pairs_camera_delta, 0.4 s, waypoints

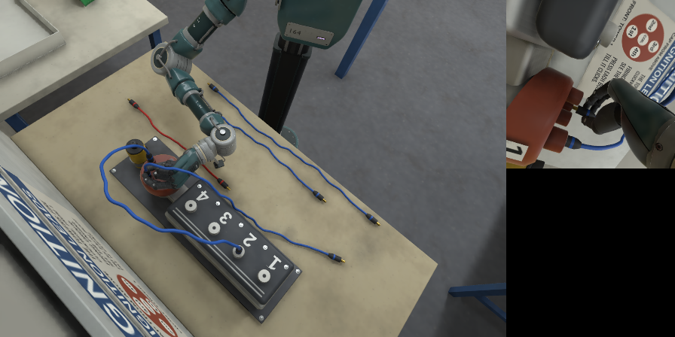R -280 15 804, -100 -2 6, -5 87 -49, 10, tips 15 31 125, 23 56 126, 5 56 124, -10 43 56, -22 42 51. Base. Camera 930, 12 -42 -90

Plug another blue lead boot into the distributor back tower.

position x=-2 y=+5 z=+14 rotation rx=-2.0 ry=+0.9 rz=-0.7 grip=-10 thumb thumb_x=+4 thumb_y=+37 thumb_z=-17 index index_x=-3 index_y=-19 index_z=-9 middle middle_x=+0 middle_y=-14 middle_z=-7 ring ring_x=+0 ring_y=-1 ring_z=+0 little little_x=+0 little_y=+0 little_z=+0 | base forward=+0 left=+0 turn_left=+0.0
